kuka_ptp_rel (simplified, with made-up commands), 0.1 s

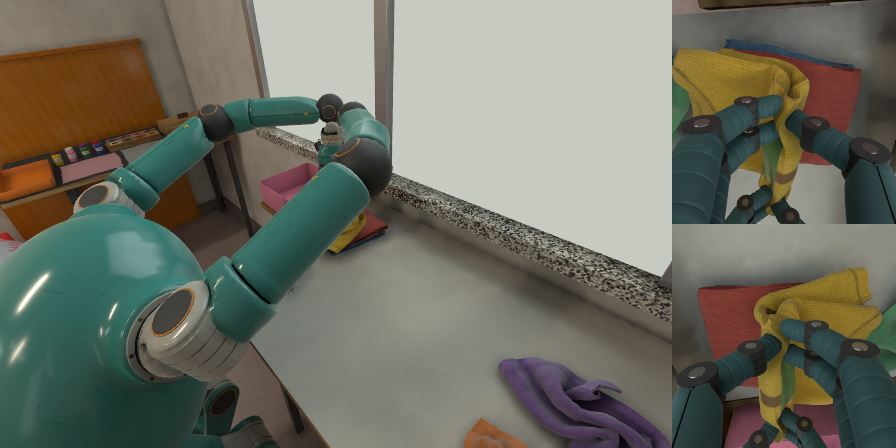R joints 146 40 -102 66 -58 85 62, 600 -25 127, -3 2 -100, -98 18 4, 0, tips 0 -10 143, 12 5 146, -12 5 146. L joints 141 44 -95 62 -66 91 37, 628 77 126, -2 0 -100, 99 -17 -2, 0, tips 0 9 143, 12 -8 145, -12 -8 145. Torso joints 276. Base. Camera 56 -584 598, 54 63 -56, 72 -68 -8

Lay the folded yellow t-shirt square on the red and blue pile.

R: PTP_REL {A1 -0.10, A2 0.11, A3 -0.15, A4 0.50, A5 -0.51, A6 -0.66, A7 0.25}
L: PTP_REL {A1 -0.18, A2 -0.11, A3 -0.13, A4 0.03, A5 -0.33, A6 -0.40, A7 0.02}
